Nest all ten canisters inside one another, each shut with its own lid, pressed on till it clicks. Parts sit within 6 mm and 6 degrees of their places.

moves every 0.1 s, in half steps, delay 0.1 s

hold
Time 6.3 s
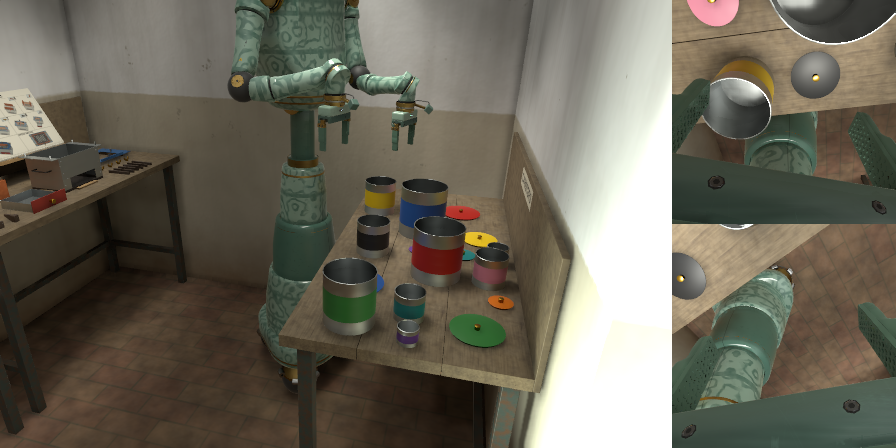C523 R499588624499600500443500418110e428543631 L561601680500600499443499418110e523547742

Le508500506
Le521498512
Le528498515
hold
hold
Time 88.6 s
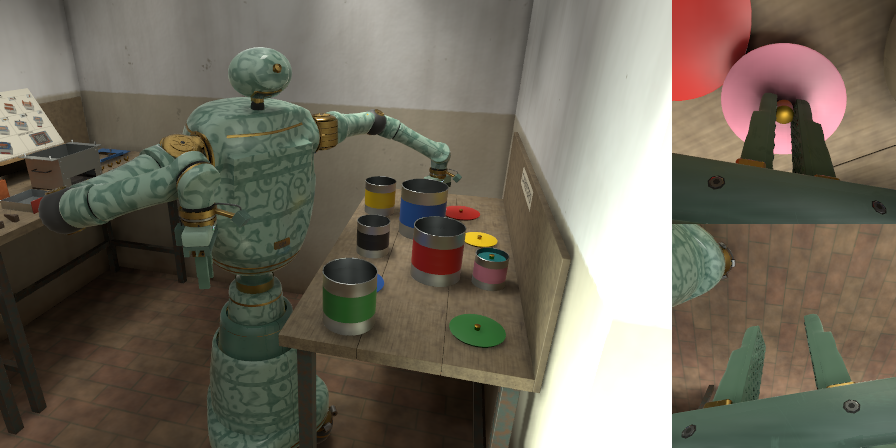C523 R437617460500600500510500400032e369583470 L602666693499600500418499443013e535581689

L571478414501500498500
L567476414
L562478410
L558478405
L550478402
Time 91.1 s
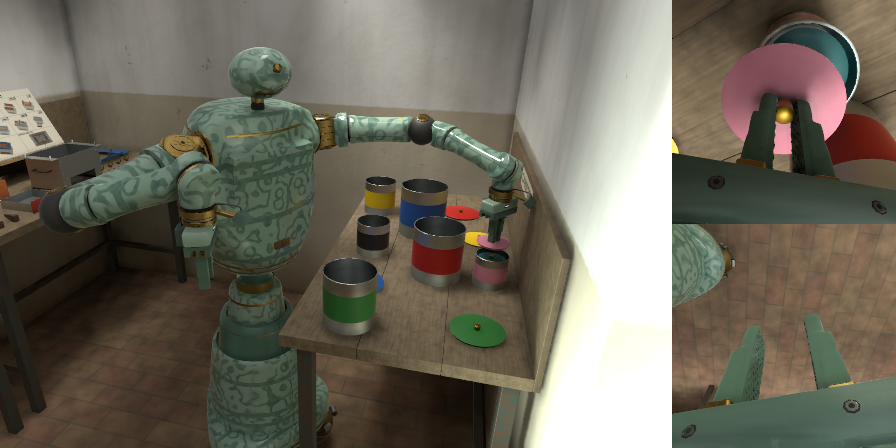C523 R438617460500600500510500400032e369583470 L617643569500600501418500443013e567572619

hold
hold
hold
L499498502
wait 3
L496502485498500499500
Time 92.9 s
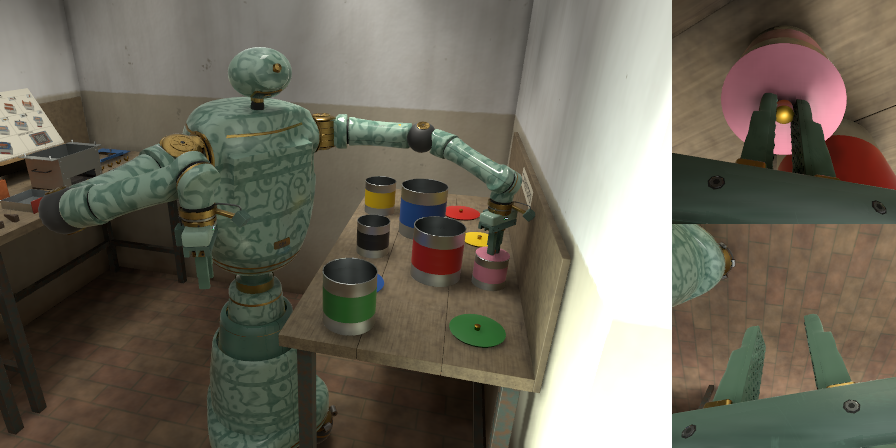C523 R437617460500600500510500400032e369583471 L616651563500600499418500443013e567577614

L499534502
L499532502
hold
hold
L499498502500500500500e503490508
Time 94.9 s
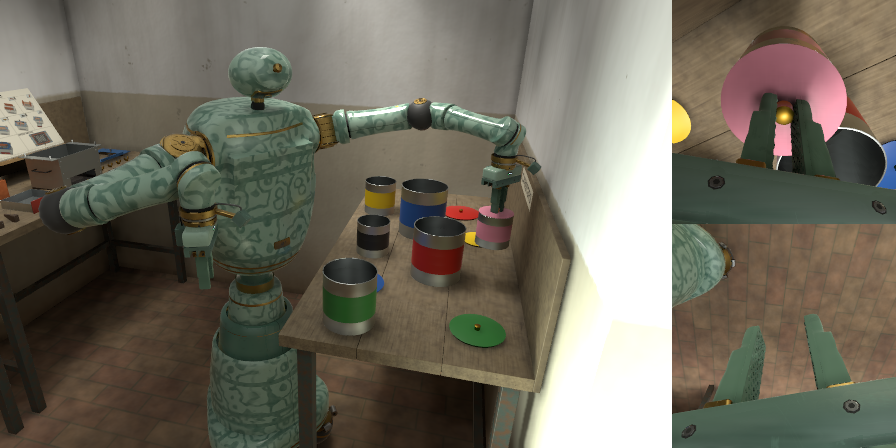C523 R438617460500600500510500400032e369583471 L615616565501600499418500443013e566559620

L494454504
L493454506e492476507
L486456511e492472516
L476460518
L461466532
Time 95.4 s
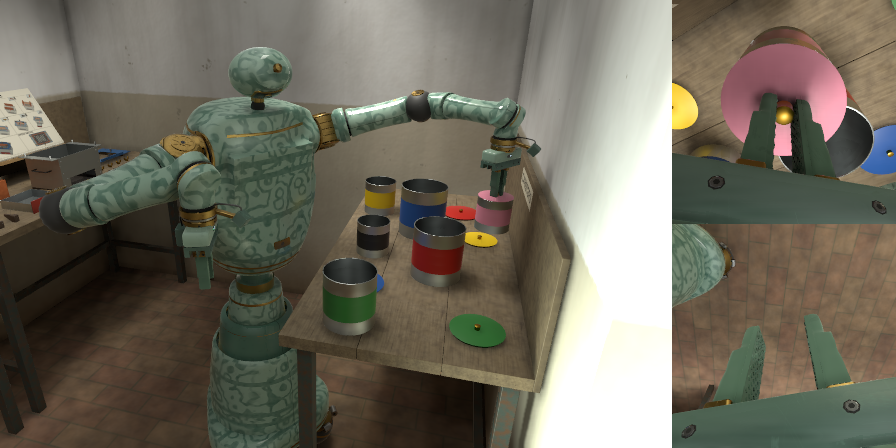C523 R438617460500600500510500400032e369583471 L612606567501600499418501442013e565555621

L447474542
L446480541
L454486536
L473492520
hold
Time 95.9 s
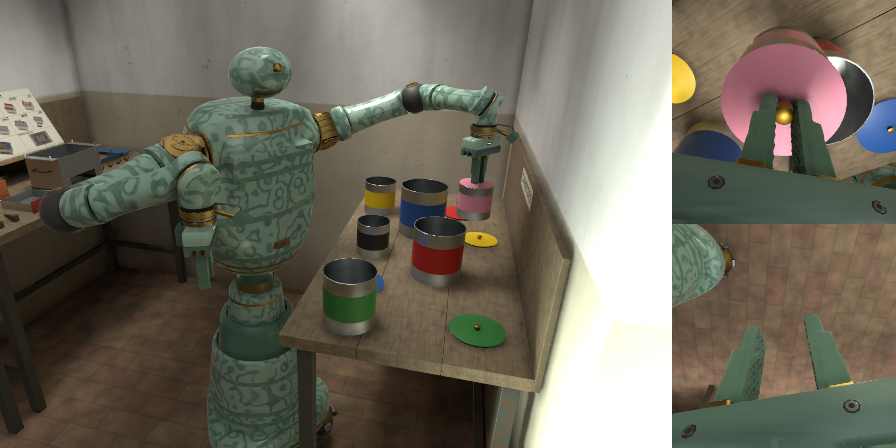C523 R438617460500600500510500400032e369583471 L601601576501600499418501443013e563551638

hold
hold
hold
B499500501
B495497507
B487491518
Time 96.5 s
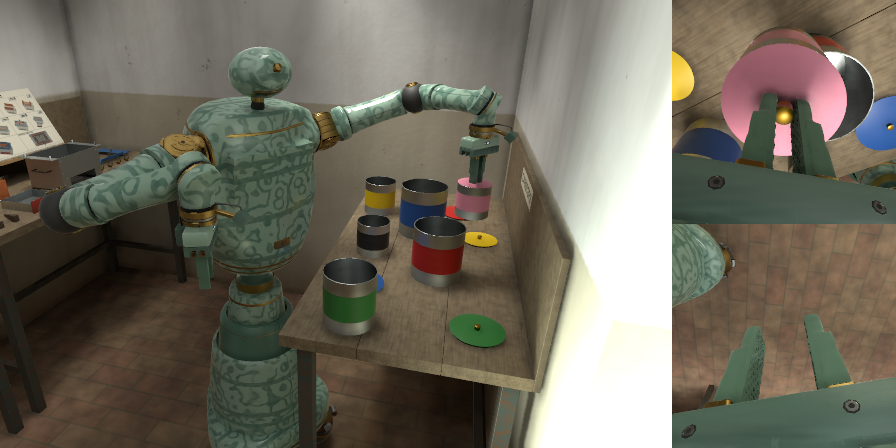C523 R438617460500600500510500401032e369583470 L600601577501600500418500442013e561551640

L495496502498500499500 B478483532
B470477543
B465473551
B462470556
B461469558
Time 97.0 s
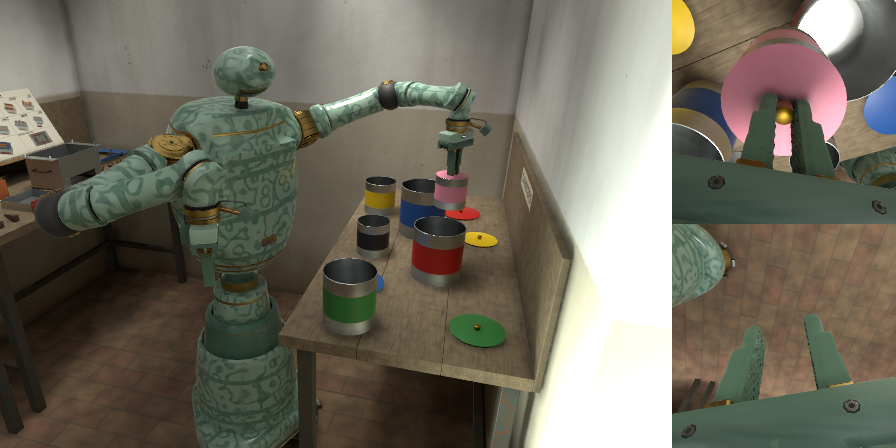C523 R439617463500600500522500402032e369583465 L586601598501600499426500433013e541551656

B462471556
L497496501 B466474550
B471478542
B478484531
B488491518
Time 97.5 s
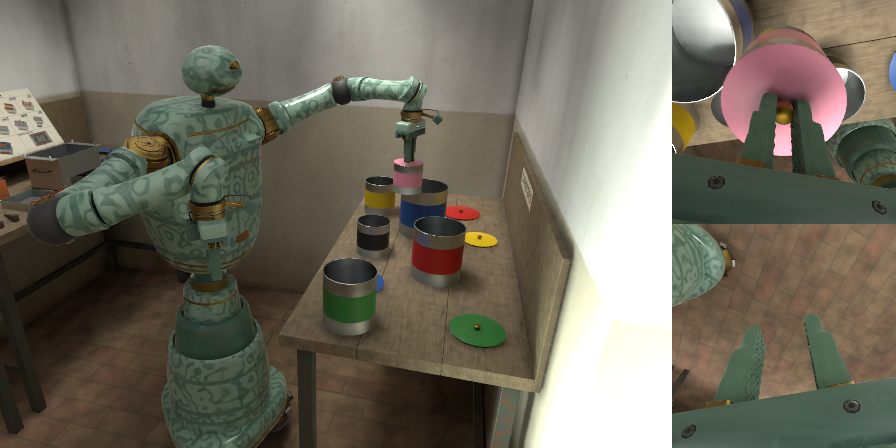C523 R440617468500600500540500409032e372583456 L558600629502600499440500420013e503551677

hold
hold
hold
hold
hold
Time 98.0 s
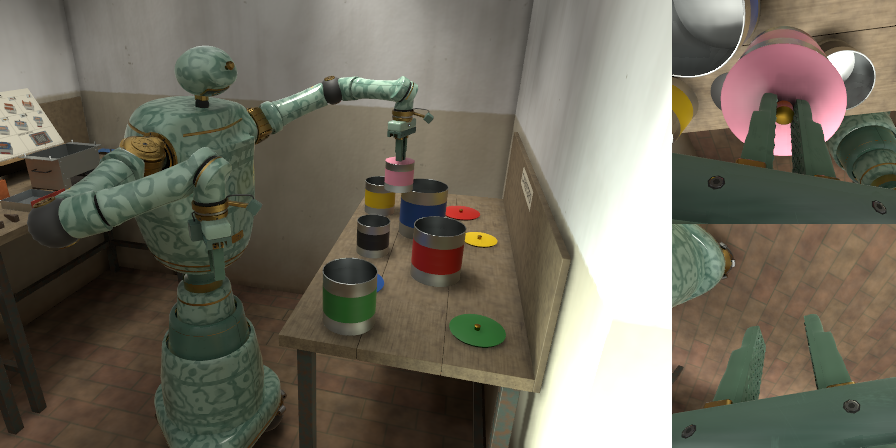C523 R441618468500600500543500410032e372583455 L554601633501600499443500418013e497551680

hold
hold
hold
hold
L484508488
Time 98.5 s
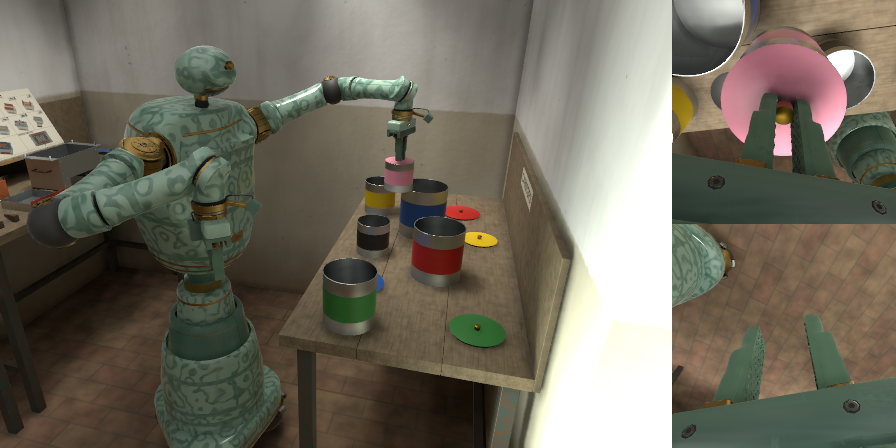C523 R441617469500600500543500410032e372583455 L554601633501600499443500418013e497551680

L472518476
L465524470
L463524470
L462526469
L461526466
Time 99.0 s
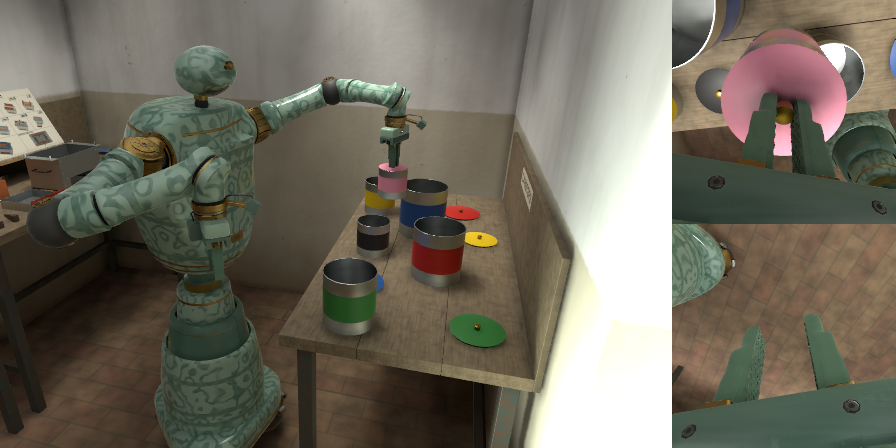C523 R440617468500600500543500410032e372583455 L546607627502600499443500418013e496553681

L461526466
L462526467
L463528470
L467528471
L472528476
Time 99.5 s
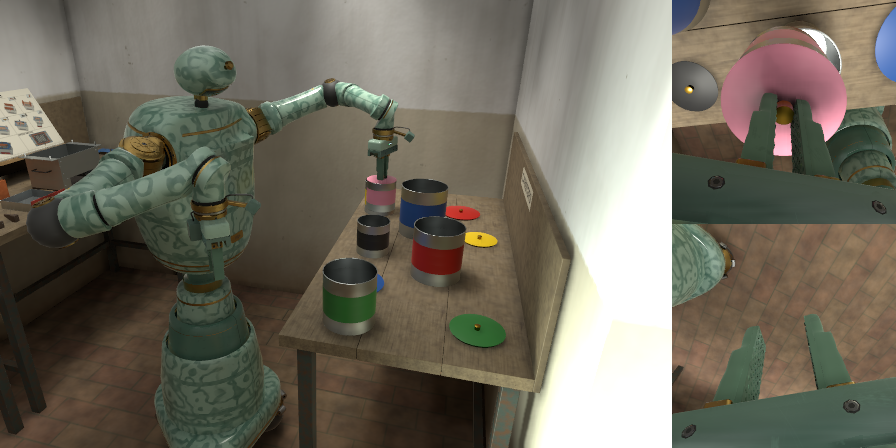C523 R441617468500600500543500410032e372583455 L536615618501600499443500418013e498554680

L478528481
L487528490
L493528497
L497526501
L498524499
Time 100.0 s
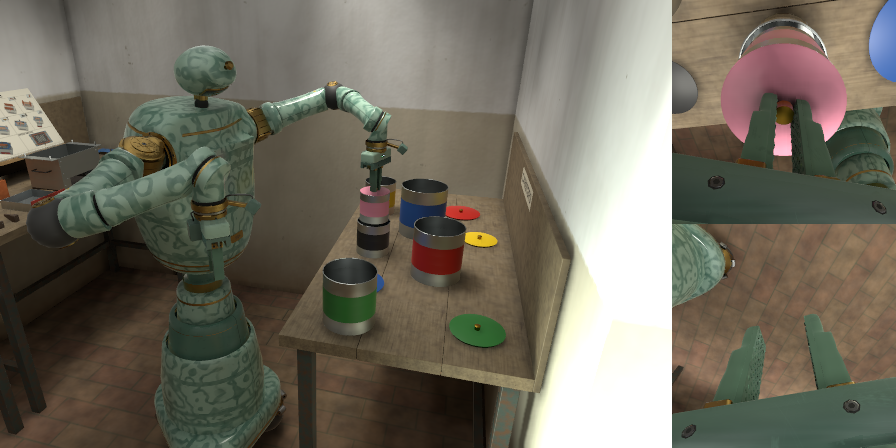C523 R441617468500600500543500410032e372583455 L533622615501600499443500418013e499556679

L500526500
L500526500
L499528502
L497532501
L497534501
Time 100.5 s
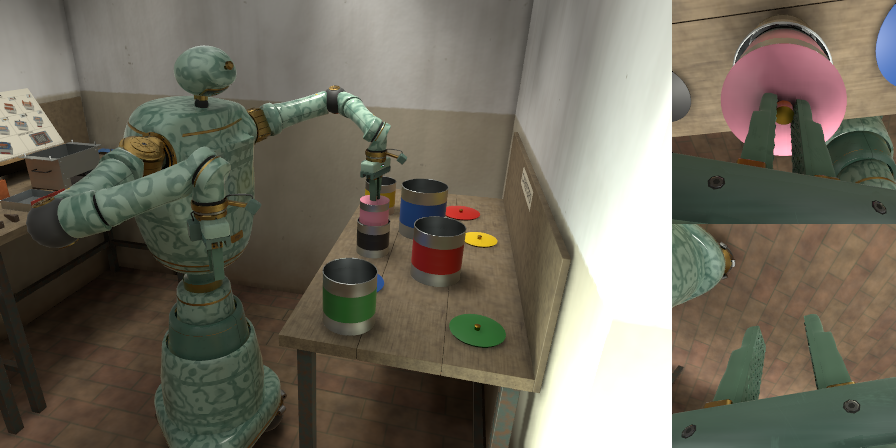C523 R441617468500600500543500410032e372583455 L533630615501600499443500418013e500560679

L500534500
L500534500e505508494
L499534502
L499532502
L497534501
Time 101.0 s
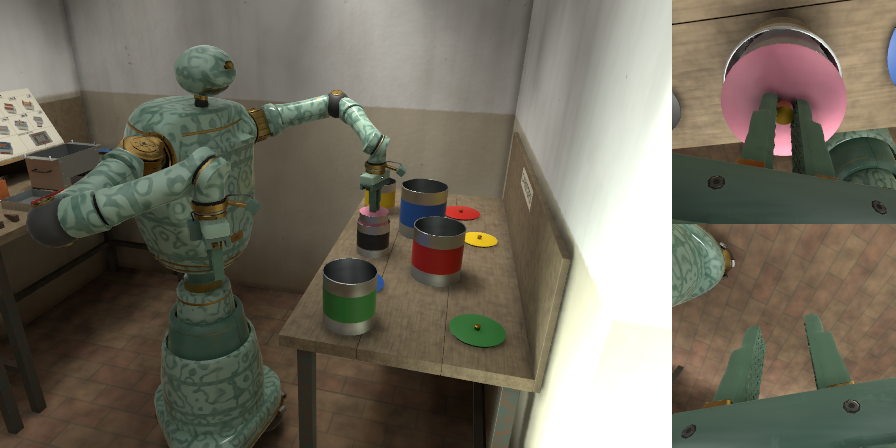C523 R440617468500600500543500410032e372583455 L533640615501600499443500418013e501563678

L498534499
L500532500
L500528500
L499522502
L497510501
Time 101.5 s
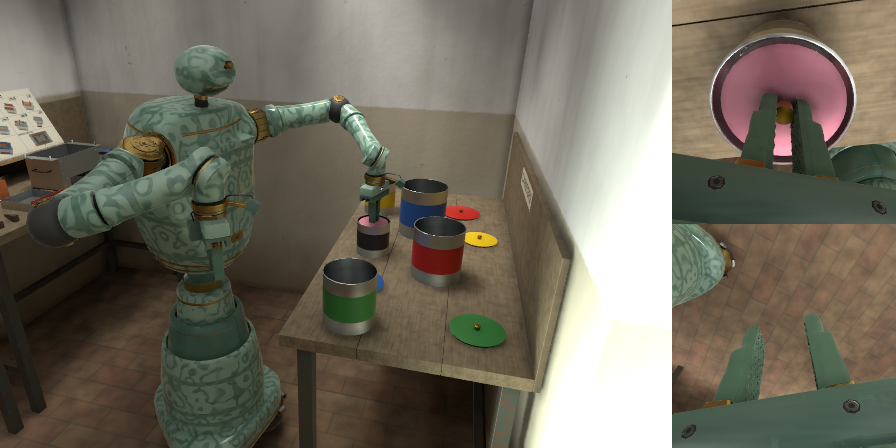C523 R441617468500600500543500410032e372583455 L533649615501600499443500418013e503567676

hold
hold
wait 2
L500496500
L502494501
L503496499501500498510
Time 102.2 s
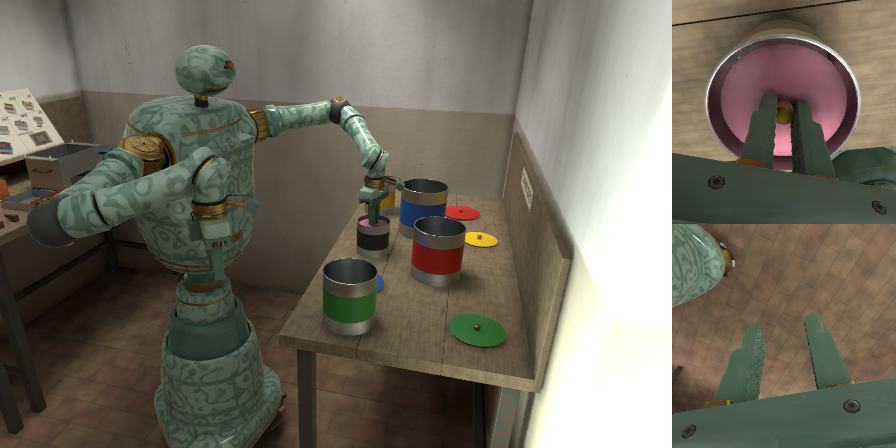C523 R440617468500600500543500410032e372583455 L532650615501600499443500418013e503568676

L503498499501500498507
L500496500
L499478502501500503500
L497458505501500503513
L499448517
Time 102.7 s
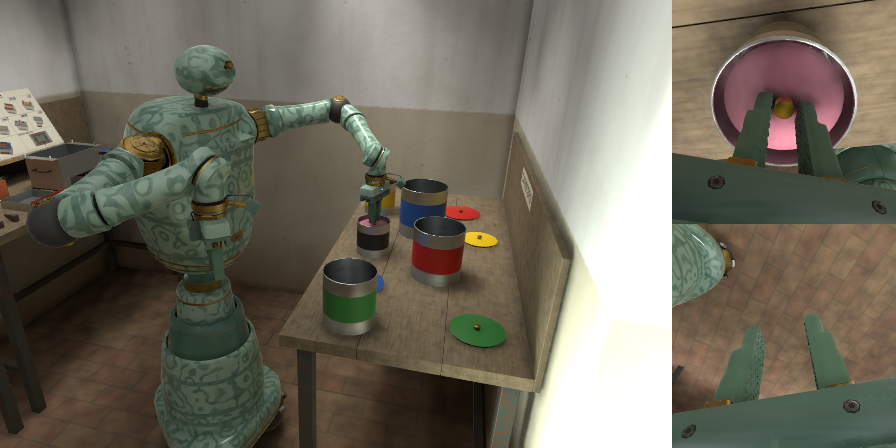C523 R441617469500600500543500410032e372583455 L533647615501600500443501418020e503567676

L499450535
L503468565
L504486590
L504498604
L504506604
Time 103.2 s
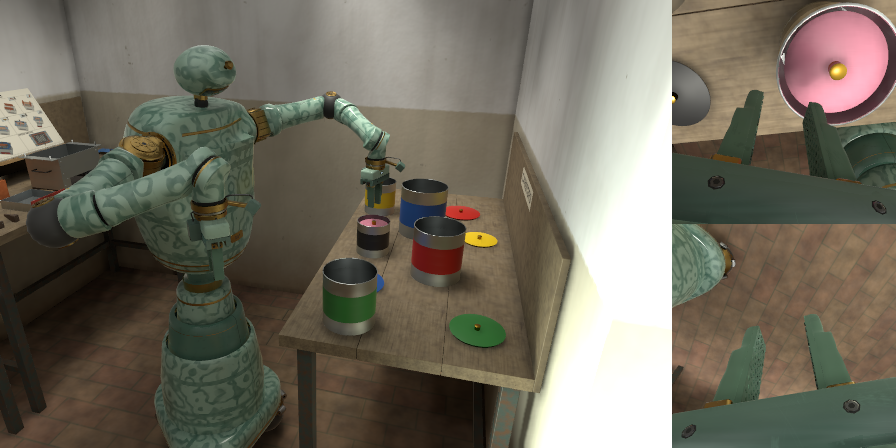C523 R440617469500600500543500410032e372583455 L534639630501600500443500418033e496565687

L504526599502500501500
L506544596
L507558589
L505564584
L504564581
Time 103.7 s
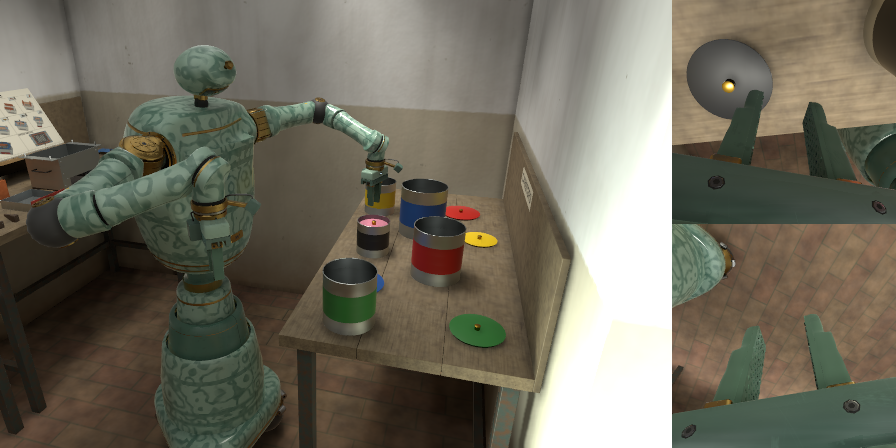C523 R440617469500600500543500410032e372583455 L535649655500600500443500418033e484573701

L504562577
L504550562
L503536546
L502518525
hold
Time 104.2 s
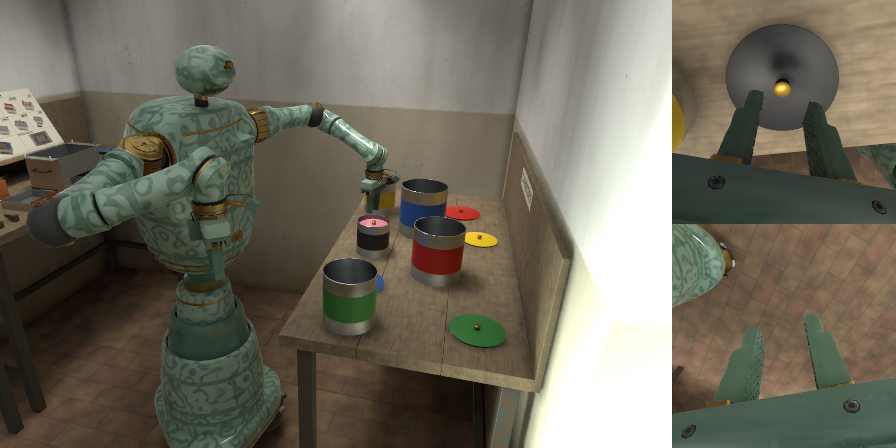C523 R440617469500600500543500410032e372583455 L536662672500600500443500418033e479577705

hold
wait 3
L501500498
hold
hold
hold
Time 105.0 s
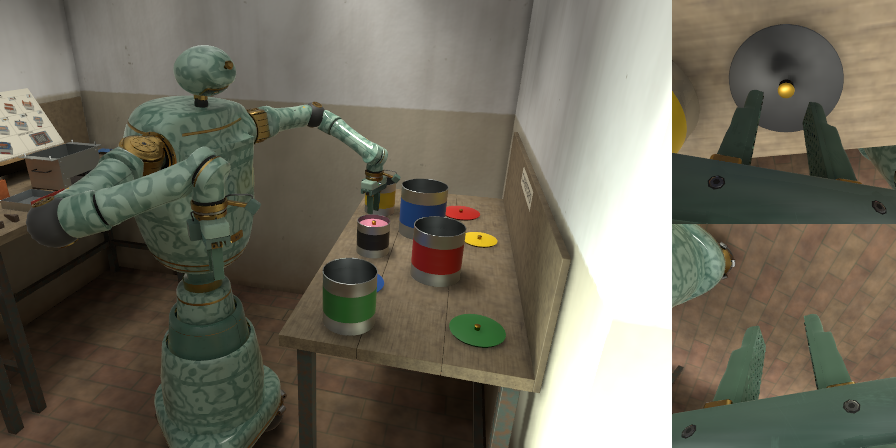C523 R440617469500600500543500410032e372583455 L537662672501600500443500418033e479577705

L496516498
L496532498
L498542499
L500542500500500500500
L500532500
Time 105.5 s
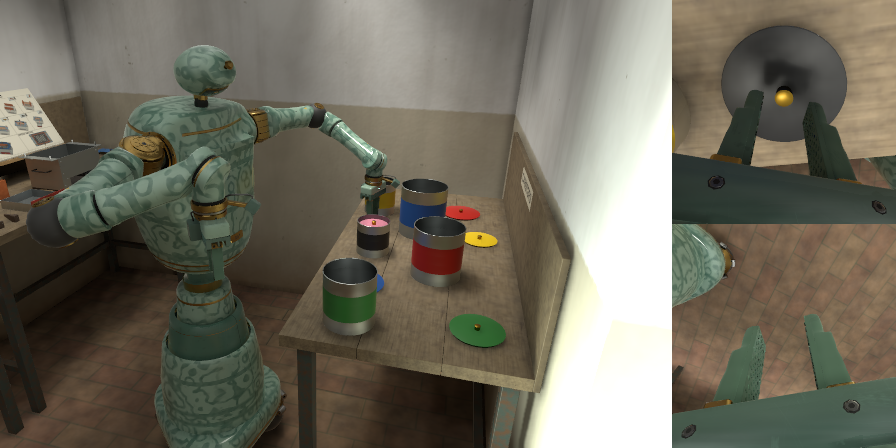C523 R440617469500600500543500410032e372583455 L536668671500600500443500418033e481578704

L498520499
L498510499500500500500
hold
hold
L500498500500500500467
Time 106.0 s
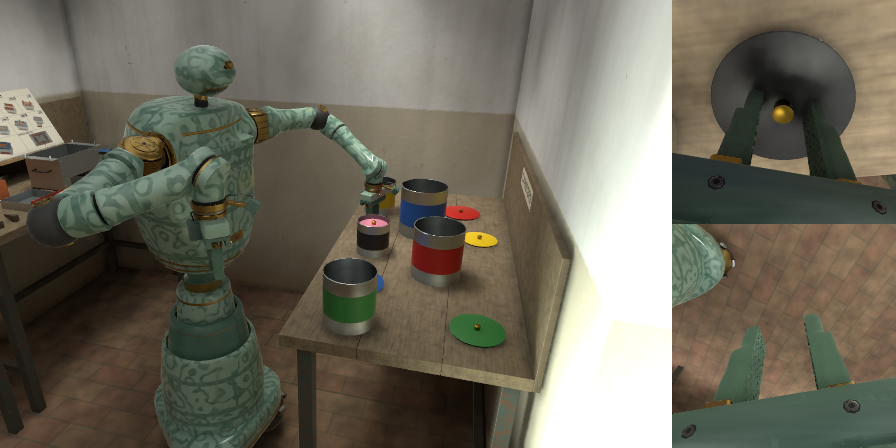C523 R440617469500600500543500410032e372583455 L536674671500600500443500418033e483579702

hold
hold
hold
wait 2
L498478495500498500500
L497452488500496500500
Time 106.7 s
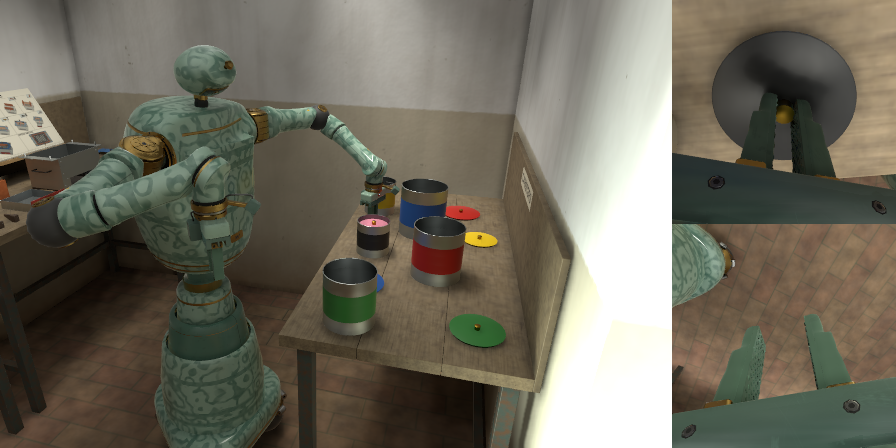C523 R440617469500600500543500410032e372583455 L536673671500600500443500418013e483579702

L495430473498492499500
L492418461500490500500
L490410451499486502500
L489410448499486502500
L490418442500484500500
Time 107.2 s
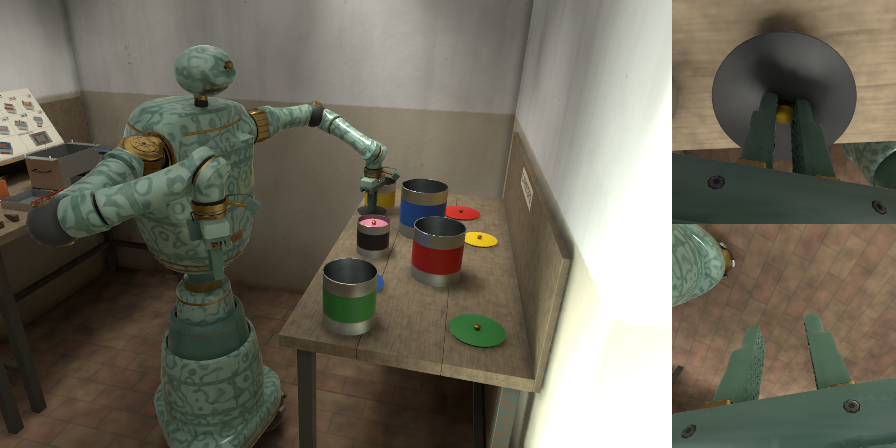C523 R440617468500600500543500410032e372583455 L534653662500600500451500413013e480576705

L488430435500482500500
L485452420499478502500
L482474406499474502500
L482488401500472500500
L481492405498474499500
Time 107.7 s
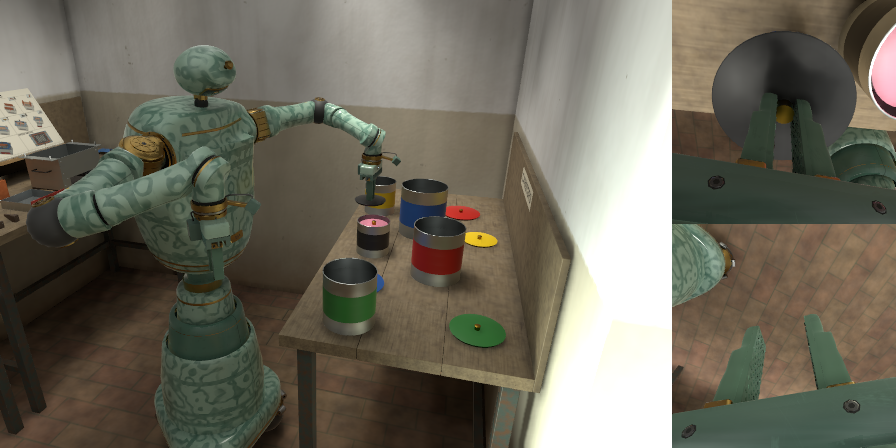C523 R440617469500600500543500410032e372583455 L531640644500600500466500406013e486572699

L484494422497478501500
L489496444499484502500e531482462
L496498471
hold
L499498502498500499500
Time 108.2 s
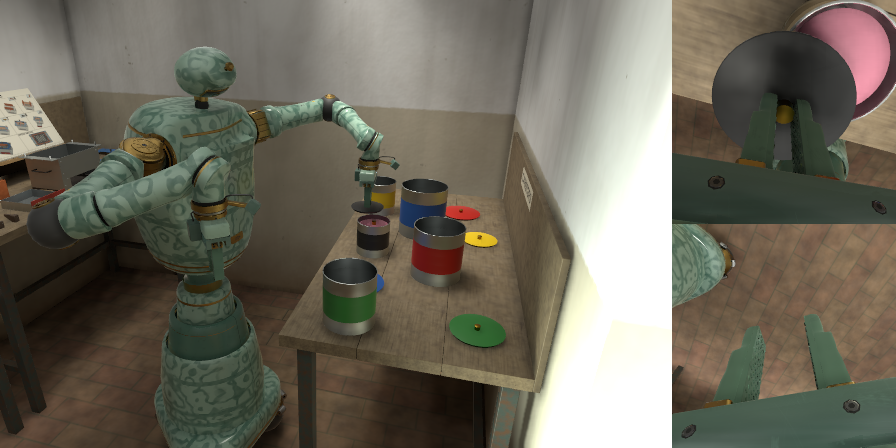C523 R441618468500600500543500410032e373584455 L528639626500600500483500402013e495568689

hold
hold
L508502477
L518504457502500501500
L522510448
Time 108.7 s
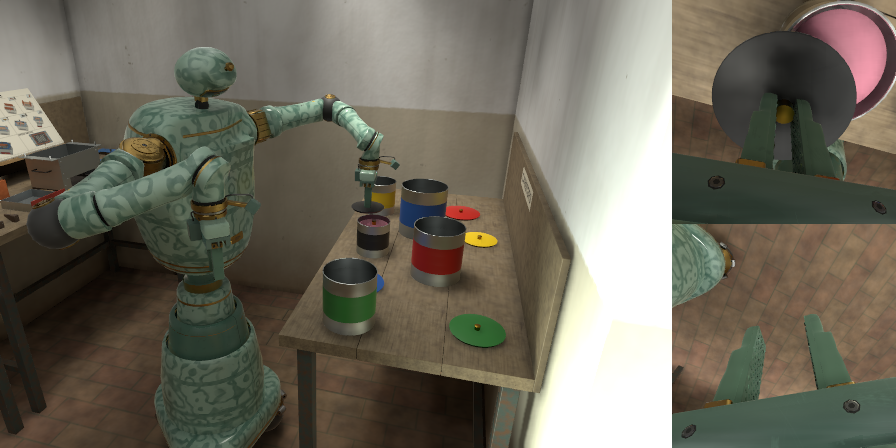C523 R440617469500600500543500410032e373584455 L528639625500600500483500402013e496568688

L521518450
L513524467
L505524485
L501522498
L500520500
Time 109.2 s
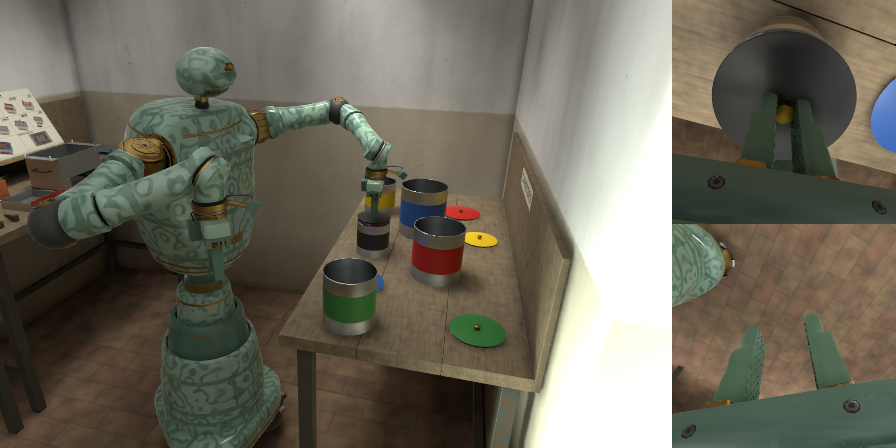C523 R441617468500600500543500410032e373584455 L533644615499600501483501402013e502569677

L500518500
L498518499
L500524500
L499532502
L499532502
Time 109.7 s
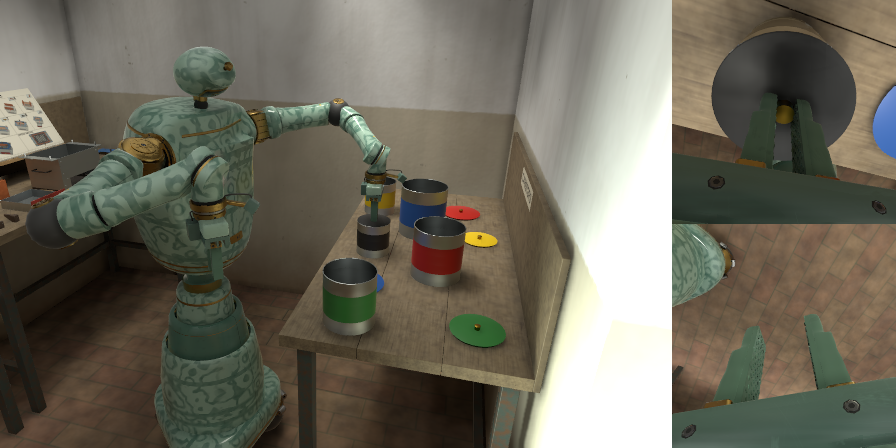C523 R440617469500600500543500410032e373583455 L533647615500600500483500402013e503570677

hold
hold
L501498507500500500500
L502470514
L503450526
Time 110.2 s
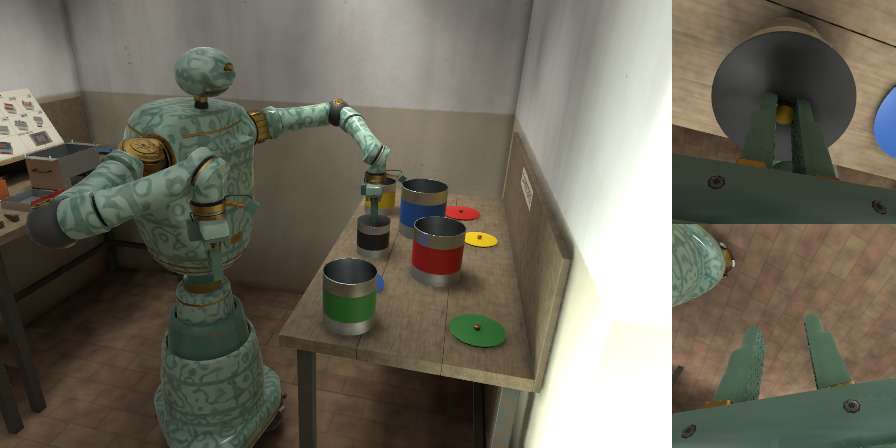C523 R440618468500600500543500410032e372584455 L533646615500600500483500402013e502570677

L501448536
L503456546
L508462550
L510464553
L507464556
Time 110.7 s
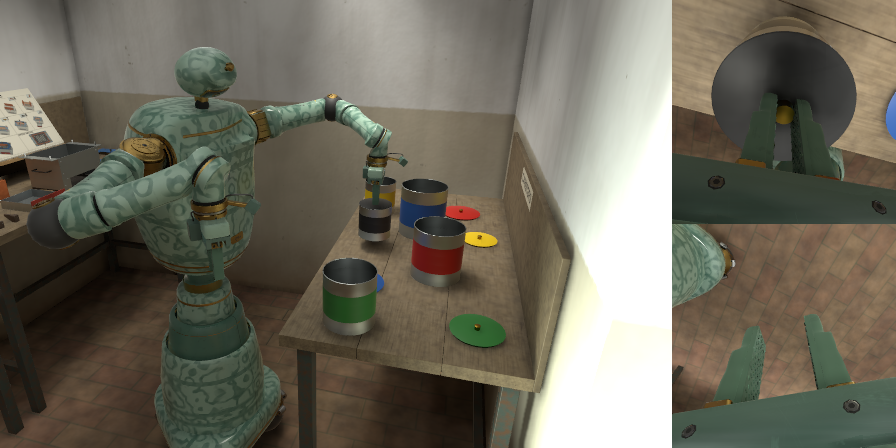C523 R441617468500600500543500410032e372584455 L535635626500600500482500402013e497567686

L507464556
L507466556
L508466554
L508466554e474496528
L508466554e476496524
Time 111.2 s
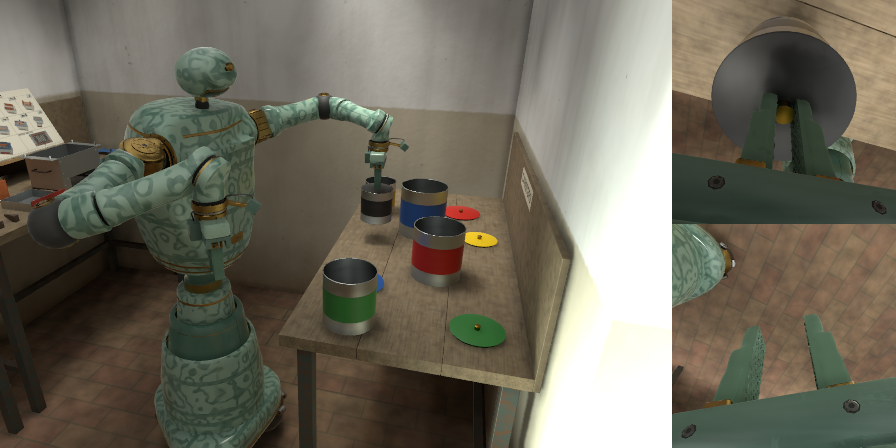C523 R441617469500600500543500410032e372584455 L537626641500600500482500402013e490568695

L507466556
L505466555
L508466554
L508466554
L507464556
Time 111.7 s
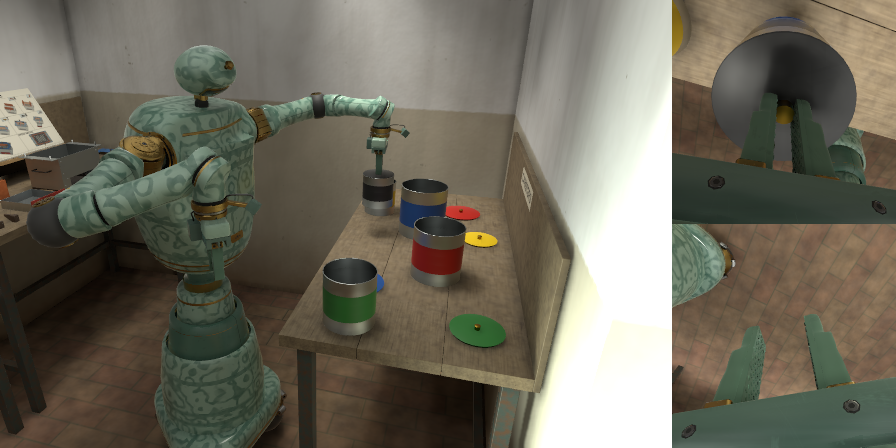C523 R441617469500600500543500410032e372583455 L539617657500600500482500402013e482568702

L507466556
L508468559
L509472566
L509474570
L509480566
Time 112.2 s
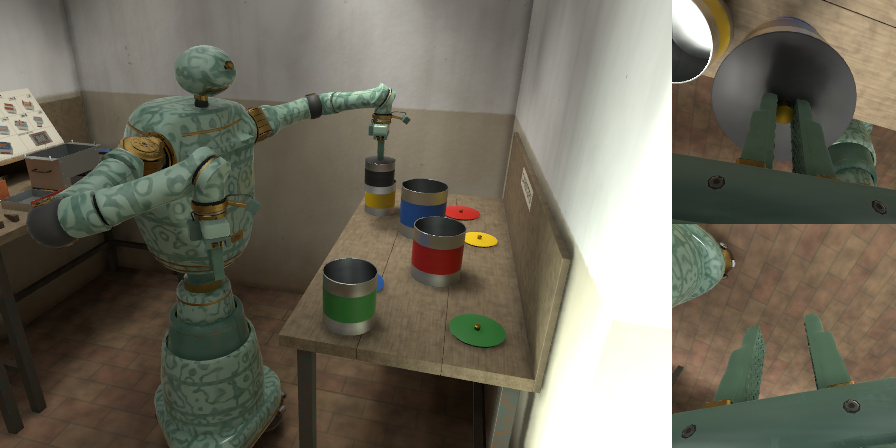C523 R441617469500600500543500410032e372583455 L542610674500600500482500402013e478570706

L508486554
L503492530
hold
hold
hold
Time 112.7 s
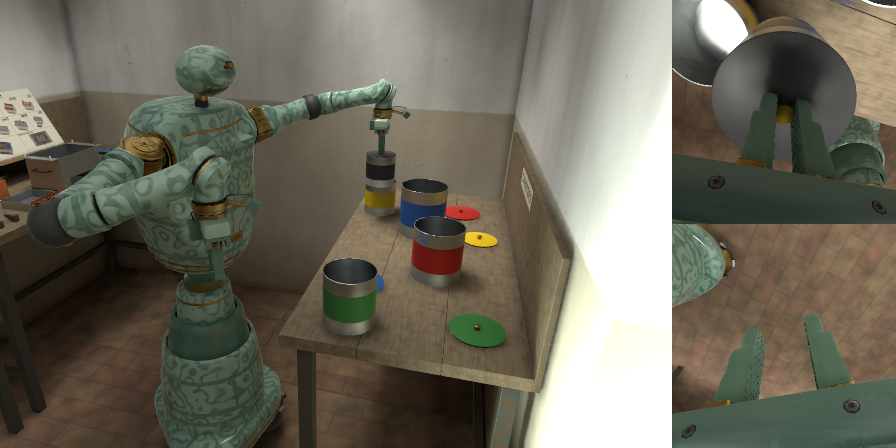C523 R440617469500600500543500410032e372583455 L543608681501600500482500402013e476570707

hold
L502498523
L506498549
L508500572
L509500584
